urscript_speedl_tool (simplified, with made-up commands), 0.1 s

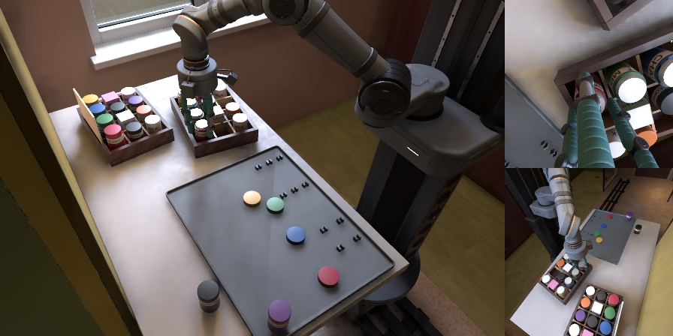R -130 705 849, 0 100 -1, -70 1 72, 52. Camera 779, 1 72 70, 100 -2 0

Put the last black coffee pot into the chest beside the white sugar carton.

speedl(in_tool([0.001, -0.001, -0.149, 0.00, 0.00, 0.00]), a=5)
rq_move(152)
